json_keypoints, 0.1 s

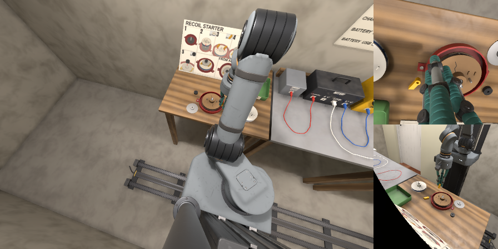R 475 118 899, 0 0 -100, -80 60 0, 15. Base. Camera -2 186 1561, 41 13 -90, 29 -96 0
{"arm": {"points": [474.3, 117.6, 1018.9, 488.9, 107.6, 899.0, 460.9, 128.7, 898.9]}, "base": [0.0, 0.0, 0.000]}

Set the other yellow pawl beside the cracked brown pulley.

{"arm": {"points": [466.2, 85.8, 990.9, 480.4, 77.6, 871.0, 451.9, 92.7, 870.9]}, "base": [0.0, 0.1, 0.000]}
